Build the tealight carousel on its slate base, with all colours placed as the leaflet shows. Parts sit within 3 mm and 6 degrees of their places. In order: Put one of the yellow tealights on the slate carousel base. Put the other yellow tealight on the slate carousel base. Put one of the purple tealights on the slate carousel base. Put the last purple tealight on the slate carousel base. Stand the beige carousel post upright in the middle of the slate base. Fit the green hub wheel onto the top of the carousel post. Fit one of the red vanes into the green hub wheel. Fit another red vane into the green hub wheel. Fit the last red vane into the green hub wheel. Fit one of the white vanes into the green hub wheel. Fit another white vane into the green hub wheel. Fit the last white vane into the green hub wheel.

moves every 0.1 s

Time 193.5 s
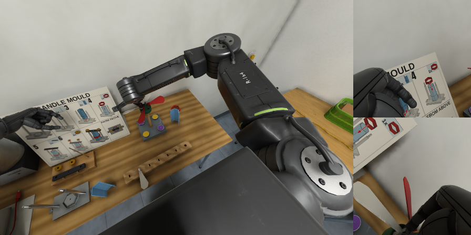C554 R453606345515598509454499589000t513533605i513547606m505537555r492535549l482534544e530541333 L388589308554582521527507404016t513481605i513440606m505464562r491467556l482467550e376570203 E473554

R501503500t501506498i501493498e490491497
Rt500502499i500498499
Rt500499500i500501500
Rt500499500i500502500
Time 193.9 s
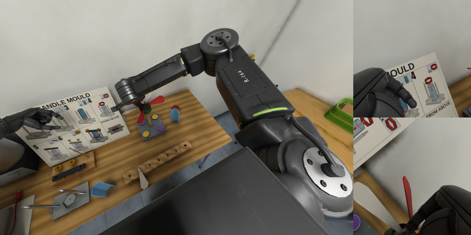C554 R453607346516598509457499590000t512532605i513547606m505537555r492535549l482534544e527539332 L388589308553582521527507404016t513481605i513440606m505464562r491467556l482467550e376570203 E473554

R502500500t501498500i500502500
Rt500498500i499502500
Rt500495500i499505500m500500501r500500501l500500501
Rm500500504r500498502
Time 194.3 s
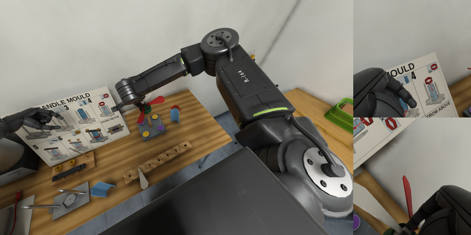C554 R453607346516598509457499590001t513530605i513550606m505537555r492535549l482534544e528539332 L388589308554582521527507404016t513481605i513440606m505464562r491467556l482467550e376570203 E473554

Ri500503499r500498503l501498503
Ri500500499m500500503r500498503l501498503
Rm500501503r500500502
Rm500500502r500500502
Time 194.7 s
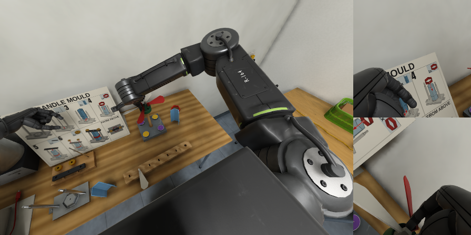C554 R453607346516598509456499590005t512527605i513552605m506537560r492533553l482532548e528539332 L388589308554582521527507404016t513481605i513440606m505464562r491467556l482467550e376570203 E473554

Rm500500502l500500502
Rr500500502
Rm500500501
Rm500500501
Rr500501501l500500501
Rm500500501
hold
R501497499
R501492499e497491498
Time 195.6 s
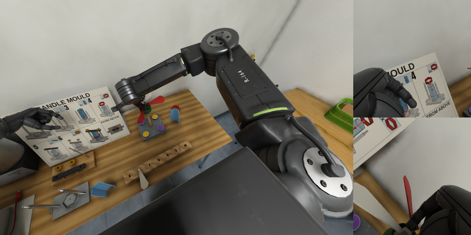C554 R453607346516598509456499590005t512527605i513552605m506537562r492534556l482532550e528539332 L388589308554582521527507404016t513481605i513440606m505464562r491467556l482467550e376570203 E473554

R499481496500498500500t500498500i500502500e498479496
R497469490501495499500e495463491
R492467480502489499500e492458488
R488478469502483499500e489466488
